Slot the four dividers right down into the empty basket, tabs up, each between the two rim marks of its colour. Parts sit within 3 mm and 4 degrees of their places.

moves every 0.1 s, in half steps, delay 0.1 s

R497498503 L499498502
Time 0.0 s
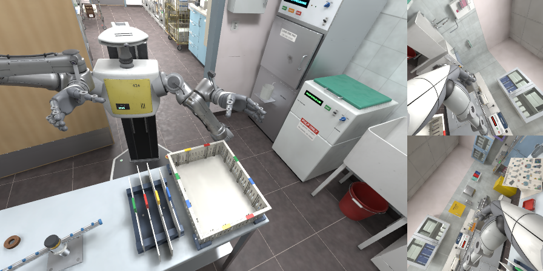C543 R422588362581486443443509418104t509490633i525612635m507613635r489613631e316586393 L545596384512491401401497488104t509510633i525388635m507387635r489387631e542680446

R497496503 L499496502
R499488502e501494498 L497488503e500492500
R499478502e501484498 L497478503e499482502
R497470503e500472497 L497468503e499474502
R497462503e500464497 L497462503e499466502
R497454503e500458500 L497454503e498458499
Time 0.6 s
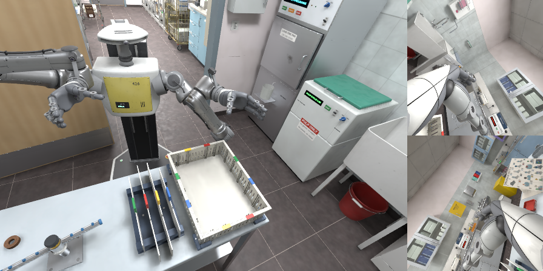C543 R422584362581486443443509418104t509490633i525612635m507613635r489613631e315583393 L545592384512491401401497488104t509510633i525388635m507387635r489387631e542676446

R499446502e499456502 L499446502e500450494
R499444502e499456502 L499442502e499448492
R499448502e500458500 L499448502e500452497
R497454503e500460497 L497454503e500458500
R497456503e500460497 L497456503e499460502
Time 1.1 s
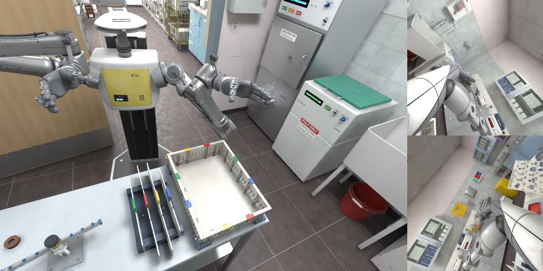C543 R422571362581486443443509418104t509490633i525612635m507613635r489613631e315571394 L545579384512491401401496488104t509510633i525388635m507387635r489387631e543664445

R497456503e500458497 L497452503e497458500
R497454503e501456498 L499452502e497456500
R497452503e501456498 L499452502e500456500
R499452502e500456500 L497452503e498456499
R499454502e501458498 L497452503e498458499
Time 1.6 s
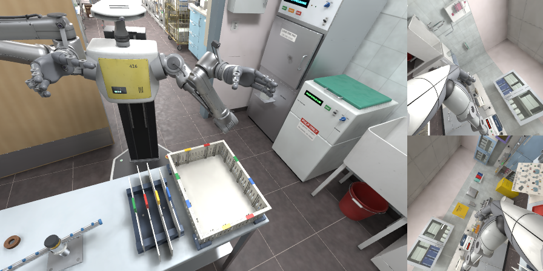C543 R422560362581486443443509418104t509490633i525612635m507613635r489613631e315559394 L545568384512491401401496488104t509510633i525388635m507387635r489387631e543652445

R497454503e500458497 L497452503e498456499
R497452503e500458497 L499452502e500456500
R497454503e500458497 L497454503e499458502
R499452502e501456498 L497452503e500456500
R499456502e501458498 L497454503e499458502
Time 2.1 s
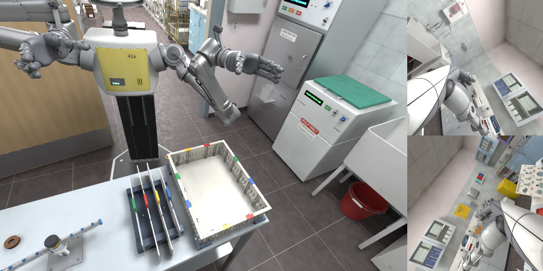C543 R422548362581486443443509418104t509490633i525612635m507613635r489613631e315548394 L545556384512491401401496488104t509510633i525388635m507387635r489387631e543640445

R497452503e500458500 L499452502e498456499
R497454503e500460497 L499454502e498458499
R497456503e500460497 L497456503e499460502
R497456503e501458498 L497454503e499458502
R497454503e501458498 L497452503e498456499
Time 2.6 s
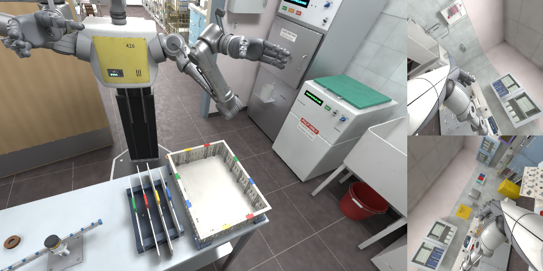C543 R422537362581486443443509418104t509490633i525612635m507613635r489613631e315536394 L545545384512491401401496488104t509510633i525388635m507387635r489387631e543629445

R497452503e501458498 L497450503e498456499
R497454503e501458498 L497454503e499458502
R497460503e501460496 L497460503e498464506
R499468502e502464494 L497468503e498472509
R499478502e501476496 L499478502e498482506
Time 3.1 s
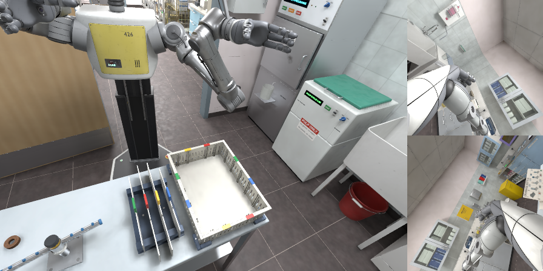C543 R421525362581486443443509418104t509490633i525612635m507613635r489613631e315525394 L545533384512491401401497488104t509510633i525388635m507387635r489387631e542618445

L499488502
hold
hold
hold
hold
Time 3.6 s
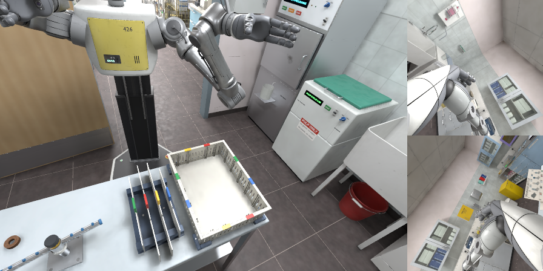C543 R422523361581487443443509418104t509490633i525612635m507613635r489613631e315522393 L545531383512491401401496488104t509510633i525388635m507387635r489387631e542615446

L487512500500502497500t500498501i500502501m500502500r500502500
L475530492501504493500t501494501i500506501m500506500r500506500
L463550482504512483500t501491500i500509500m500509500r500509500e494548545
L454560477507520470500t502490500i500508499m500511500r500510500e504556576
L451570475512528458500t502490500m500511500r500511500e512556604
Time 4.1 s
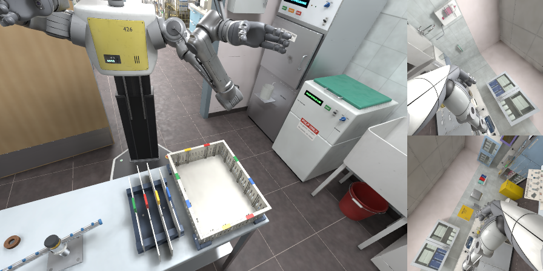C543 R421523361581486443443509418104t509490633i525612635m507613635r489613631e315521393 L541537381508491401400502492093t510504634i525395637m506393635r489393631e541621450

L450572476513532451500t502490500i500505499m500511500r500511500e515546617
L448572475512536448500t502490500i500507500m500510500r500511500e519532618
L447572473512536448500t502489500i500510500m500511500r500510500e521514606
L445574472515536448500t502489500i500511500m500511500r500511500
L445572472515536448500t502490500i500511500m500511500r500511500
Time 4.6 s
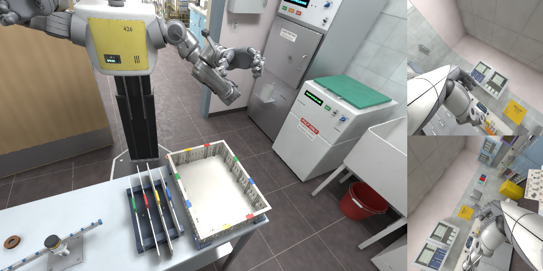C543 R422523362581486443443509418104t509490633i525612635m507613635r489613631e315521393 L527556374480505402411542520063t512488634i525406635m506410635r489410631e545630477

L443572471512536448500t501491500i500511500m500511500r500511500
L445570469512536448500t501491500i500511500m500511500r500511500
L445570469515536448500t501491500i500511500m500511500r500511500e545438524
L445570469515536448500t501491500i500511500m500505500r500505500e549422510
L442570470515536448500t501492500i500510500m500505500r500505500
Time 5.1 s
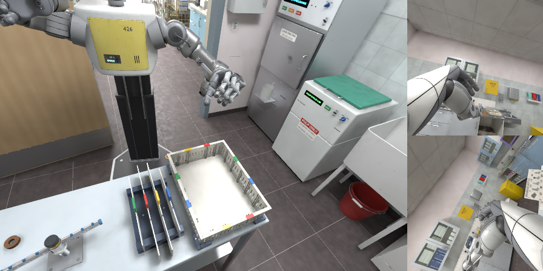C543 R422523362581486443443509418104t509490633i525612635m507613635r489613631e315521393 L512576366460531414449570549031t515473634i525424635m506428635r489428631e553622490

L442570470514536446500t500497500i500505500m500503500r500503500
L442570470514536446500t500497500i500503500m500503500r500503500
L442570470515536448500t500498499i500502499
L442570470515536448500t501491498i499506499m500503499
L443570471515536448500t500499500i500500501m500501500
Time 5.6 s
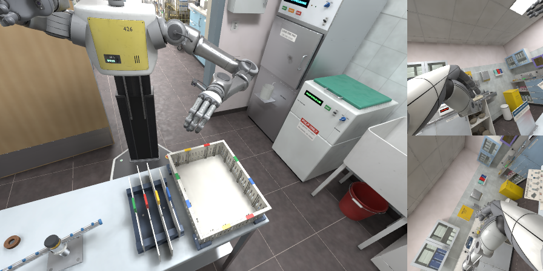C543 R422523362581486442443509418104t509490633i525612635m507613635r489613631e316521393 L497596359457560433501575566016t516466634i525434635m506434635r489433631e562602483

L443570471514534446500t500497500i500501500m500501500
L443570471514534446500t499504501i501497500m500499500
L443572471515534448500m500499500
L443572471515534448500
L442572472514534446500
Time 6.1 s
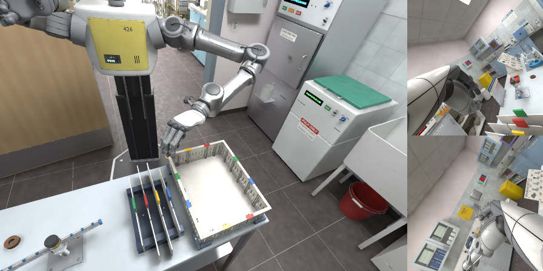C543 R422523362581486442443509418104t509490633i525612635m507613635r489613631e316521393 L483617352473584452552554566013t516464634i525434635m506434635r489433631e562575460

L442572472514534446500
L442576475515534448500
L445578475515532448500
L448574478512526455500
L453568479509520468500
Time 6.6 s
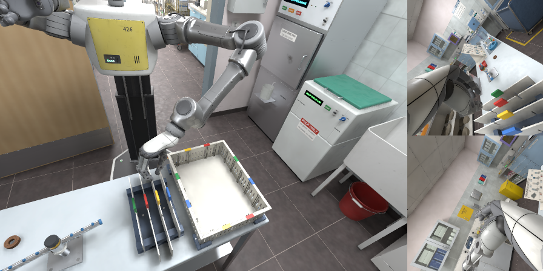C543 R422523361581486442443509418104t509490633i525612635m507613635r489613631e316521393 L470638345502594467586515549015t516465634i525434635m506434635r489433631e542550428

L463556485504510483500
L475540492
L490520499500500500500
hold
L500498503
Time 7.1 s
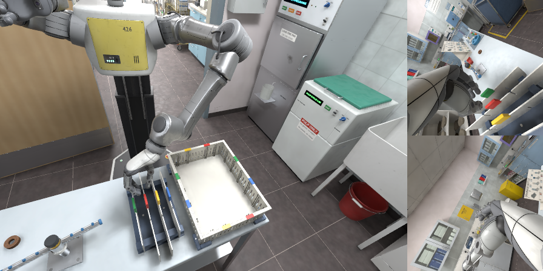C543 R421523361581486443443510418104t509490633i525612635m507613635r489613631e316521393 L462650340514594470591500541015t516465634i525434635m506434635r489433631e527549415

hold
hold
hold
hold
hold
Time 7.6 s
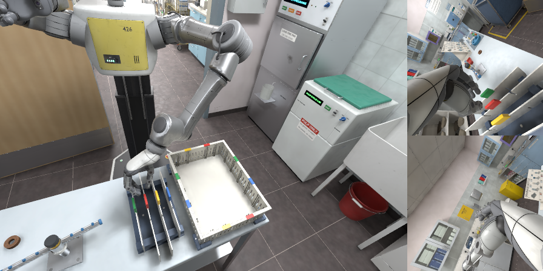C543 R421523361581486443443509418104t509490633i525612635m507613635r489613631e315521393 L462650340513594470591500541015t516465634i525434635m506434635r489433631e527549415

hold
hold
L499496504
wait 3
L503518503
L506538502
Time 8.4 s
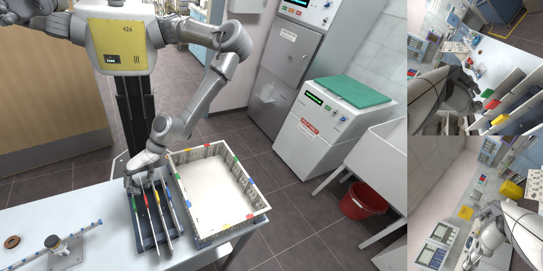C543 R421523361581486443443509418104t509490633i525612635m507613635r489613631e315521393 L462650341513594470591500541015t516465634i525434635m506434635r489433631e527549415

L507550501
L507548501
L504542501
L500532503
L502526504
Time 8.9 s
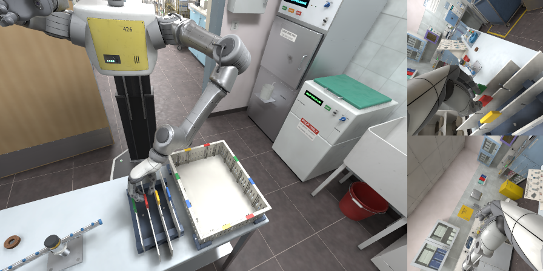C543 R421523361581487443443509418104t509490633i525612635m507613635r489613631e315521393 L464661340513595470591500541015t516465634i525434635m506434635r489433631e529560414

L502526504
L502526504
L500522503
L500514503
hold
